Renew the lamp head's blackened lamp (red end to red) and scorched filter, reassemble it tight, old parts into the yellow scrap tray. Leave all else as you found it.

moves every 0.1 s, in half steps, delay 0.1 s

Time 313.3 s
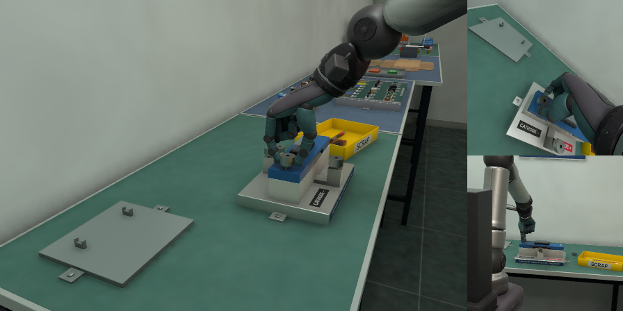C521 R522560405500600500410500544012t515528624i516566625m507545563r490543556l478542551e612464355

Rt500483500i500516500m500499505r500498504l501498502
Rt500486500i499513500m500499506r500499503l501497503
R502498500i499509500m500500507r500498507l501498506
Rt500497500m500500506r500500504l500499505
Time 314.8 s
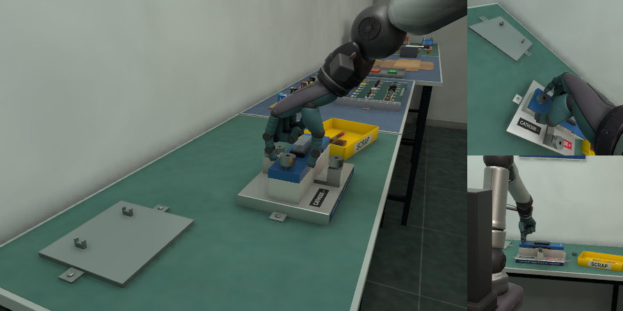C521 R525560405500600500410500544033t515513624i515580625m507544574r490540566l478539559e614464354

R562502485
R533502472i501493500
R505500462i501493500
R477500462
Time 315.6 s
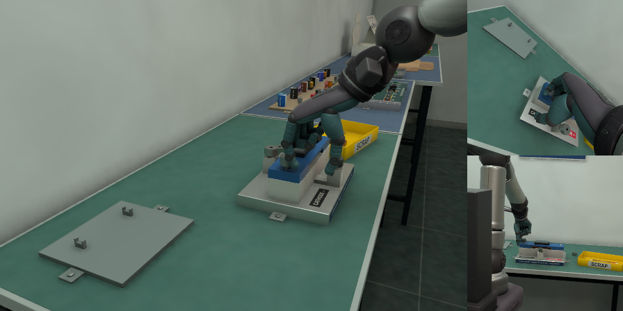C521 R528561398500600500410500543030t515514624i516573625m507544574r490540566l478539559e618462351

R499500537i499510500
R524498540i499510500
R544500539i498508500
R553500521i497499500
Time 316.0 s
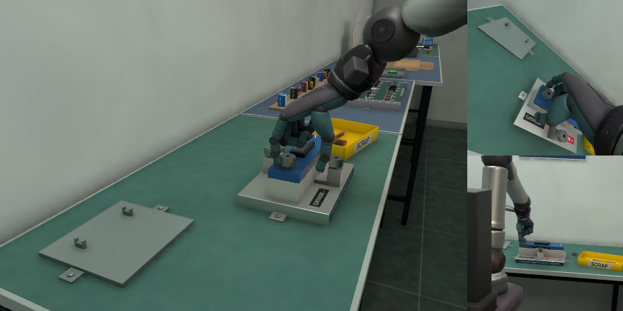C521 R529561404500600500410500543039t515514624i517591625m507544574r490540566l478539559e618463353

R548500495i498492500
R528498475i499489500
R506500464i500488500
R477500463i501490500
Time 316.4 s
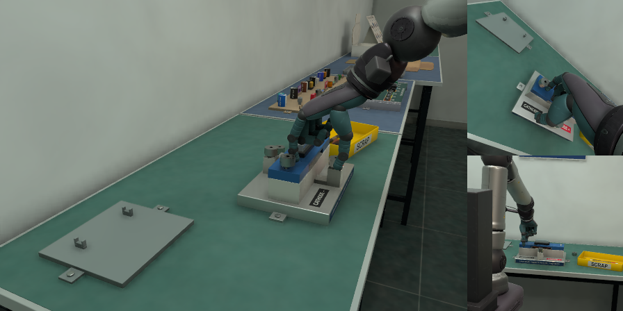C521 R535561403500600500410500544036t515513624i513585625m507544574r490540566l478539559e622462351

R458500469i502494501
R450502485
R454502504i501506501
R474502525i500510501
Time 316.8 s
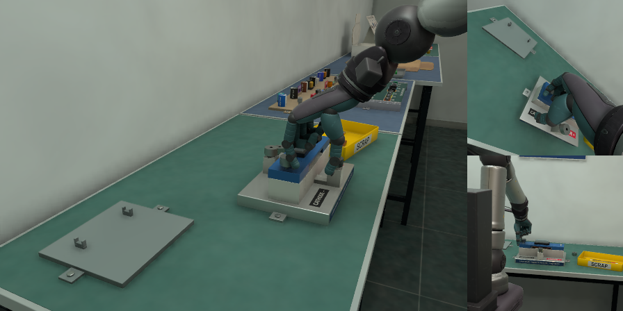C521 R528561398500600500410500544028t515514624i516570625m507544574r490540566l478539559e619462351

R497500537i499511501
R524500540i498512500
R542500541i498514500
R553500533i495513499
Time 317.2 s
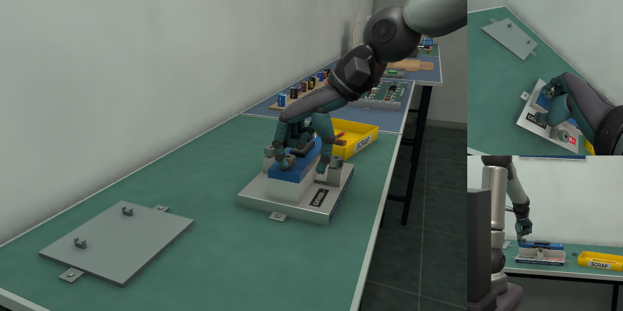C521 R527561400500600499409501542031t515514624i520576626m507544574r490540566l478539559e617463353

R553500523i492510499
R538500507i488503499
R516500497i485497499
R489500494i484493499
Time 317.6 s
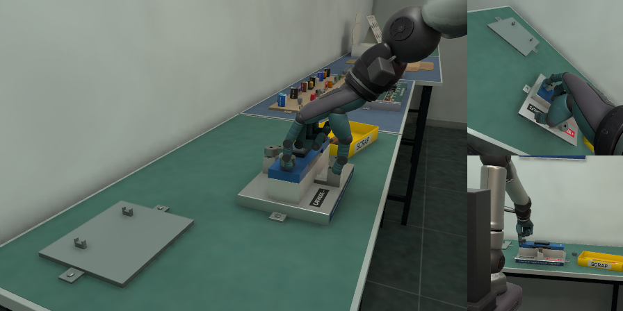C521 R533561399500600500408500540039t515513624i524591625m507544574r490540566l478539559e622462351

R469500495i485490499
R461500507i488490499
R465500521i492494499
R480500534
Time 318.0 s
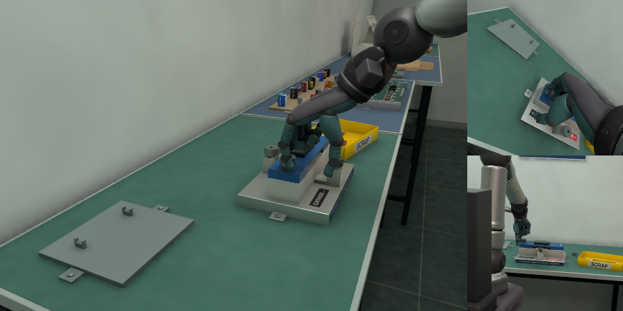C521 R528561398500600500409500542031t515513624i514575625m507544574r490540566l478539559e619462352

R502500542i495504500
R527500548i494508500
R547500548i494511500
R558502540i493512500
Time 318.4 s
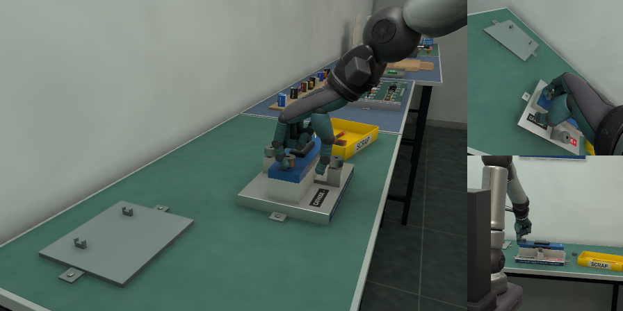C521 R528561399500600499408500540031t515514624i517576625m507544574r490540566l478539559e619463353

R558502530i491510499
R542502517i488506499
R517502503i484500498
R489502496i482496498
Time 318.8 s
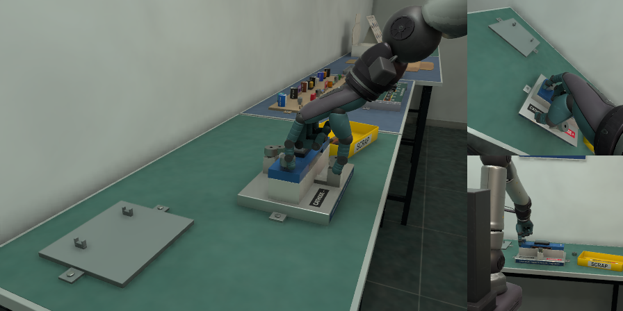C521 R535561400500600500408500540033t515513624i516580626m507544574r490540566l478539559e623462351

R461504489i490503498
R450504491
R450504503i492511499
R470504526i491517499
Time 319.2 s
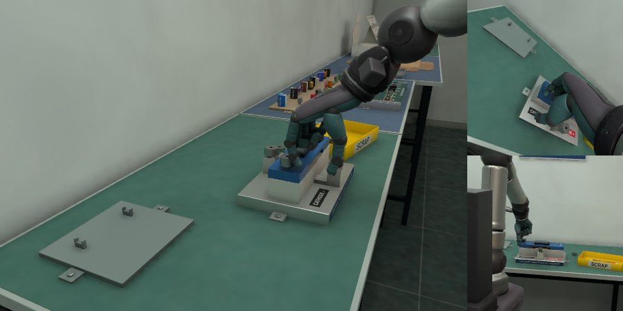C521 R529561398500600500410500543028t515513624i514570624m507544574r490540566l478539559e619462352

R494502544i491518499
R523500547i492515499
R544500543i494508499
R552500515i495499499
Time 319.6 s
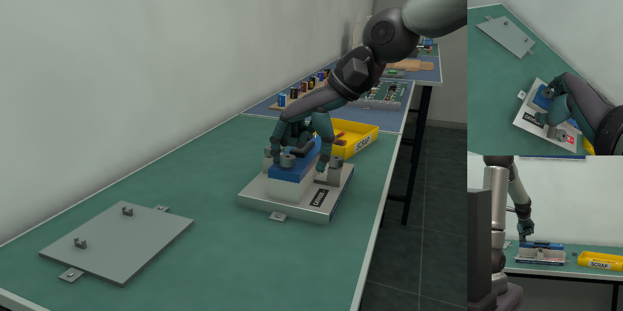C521 R530561404500600500410500543038t515514624i512591625m507544574r490540566l478539559e618463354

R546498494i501492500
R526498475i503491501
R502498465i503491501
R478500465i503494500
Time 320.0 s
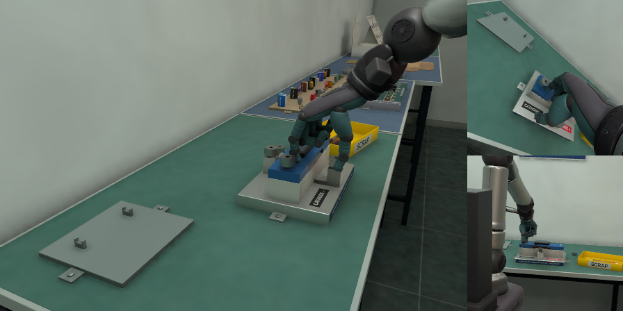C521 R535561402500600500410500544034t515513624i513582625m507544574r490540566l478539559e623462351

R458500469i503496500
R449502487
R450502507i501507501
R455498534i500510501
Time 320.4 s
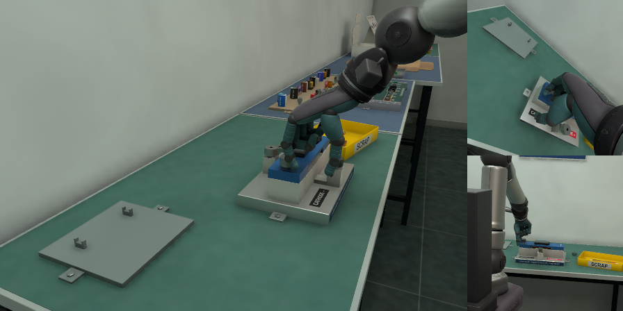C521 R528561398500600500410500544030t515514624i516573625m507544574r490540566l478539559e619462352

R463490551i500510501
R476490545i499509500
Ri499503500
Ri499499500
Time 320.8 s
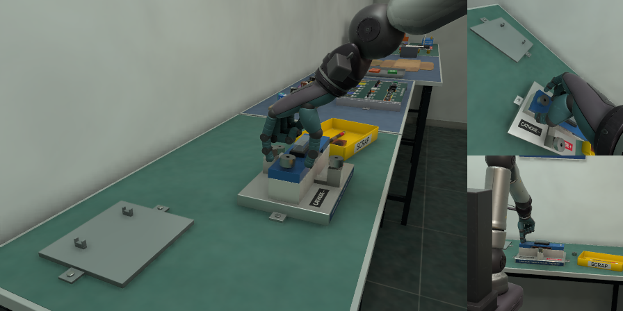C521 R523560405501600500410501544035t515514624i516583626m507544574r490540566l478539559e614464356

Ri499497500
hold
hold
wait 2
R502498502
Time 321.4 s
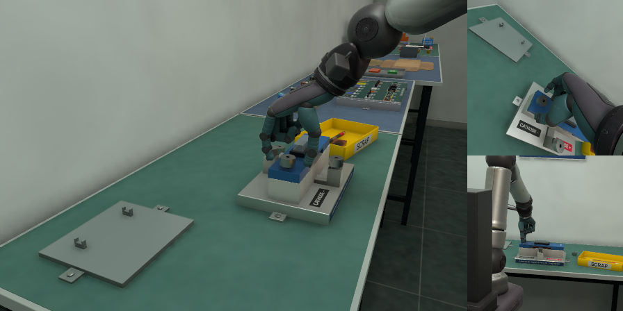C521 R522560405500600500410500544034t515513624i515581626m507544574r490540566l478539559e614464356

hold
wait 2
R538504499
R571506497
R582506491
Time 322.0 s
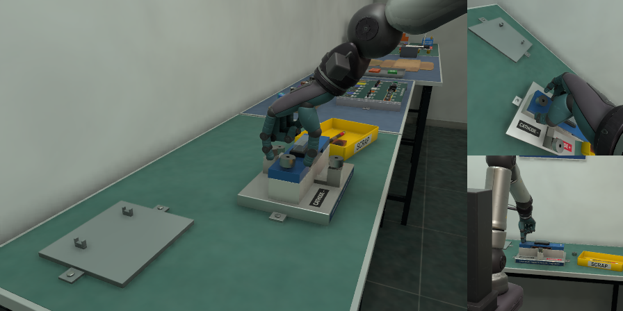C521 R525561405501600500410500544034t515513624i515581626m507544574r490540566l478539559e617463355

R562502485
R533502472i501494500
R505500462i501494500
R477500463i501496500
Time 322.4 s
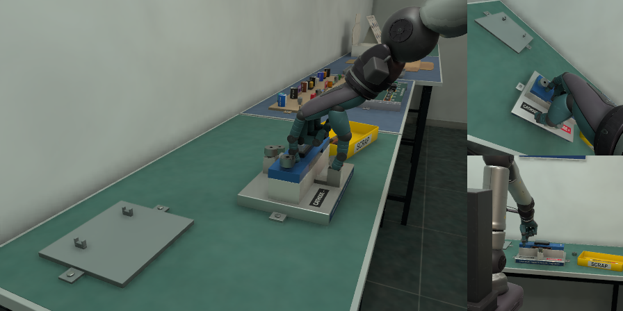C521 R535561404500600500410500544034t515513624i514582625m507544574r490540566l478539559e622462352

R456500471
R449500487i502502500
R454502504i501508500
R474502525i500511500
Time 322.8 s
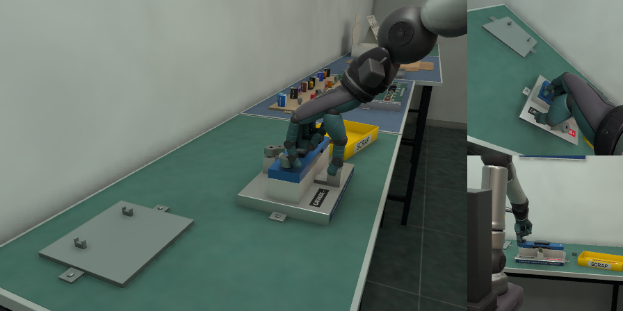C521 R529561398500600500410500544029t515513624i516571625m507544574r490540566l478539559e619462352

R499500537i499510500
R524498540i499509500
R543498535
R554500519i498498500
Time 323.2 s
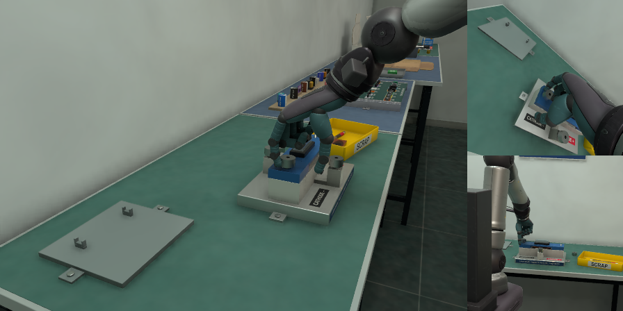C521 R528561403500600500410500543037t515514624i517589625m507544574r490540566l478539559e619463355

R550500495i498492501
R530500474i499489501
R505498462i500488501
R477500463i501490500
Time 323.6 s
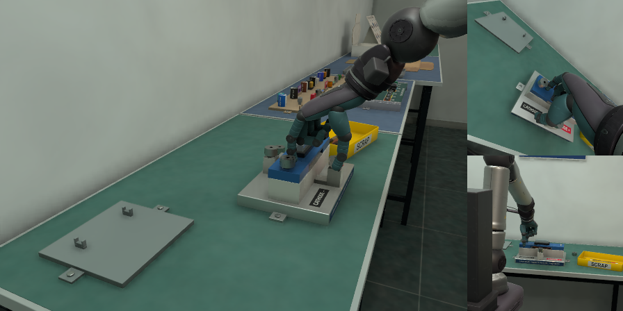C521 R535561403500600500410500544036t515513624i513584625m507544574r490540566l478539559e623462351

R458500471i502494500
R449500487i502499500
R454500504i501506501
R474500525i500509501
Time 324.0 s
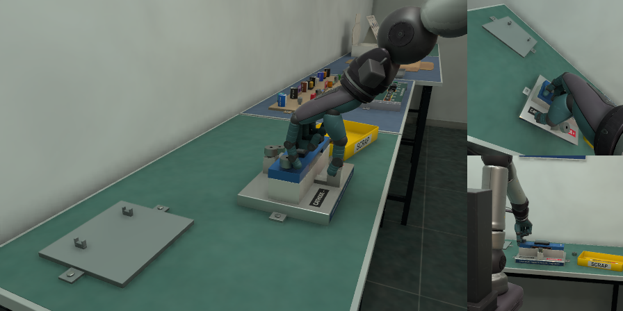C521 R530561398500600500410500544028t515514624i515570625m507544574r490540566l478539559e621462352

R499500537i499510501
R524500540i499511500
R544500541i498512500
R556500530i495507499
